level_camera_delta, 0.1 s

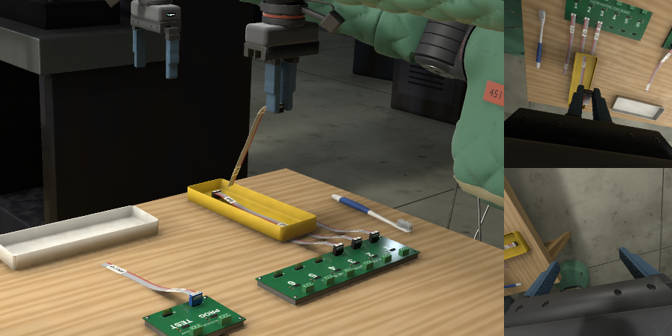R -174 326 1605, 0 100 0, -60 0 80, 110. L 53 301 1244, 0 100 0, -75 0 -66, 17. Camera 511, 1 31 95, 100 -4 0

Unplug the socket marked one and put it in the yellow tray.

R500500500500500500500 L479499548500500500483
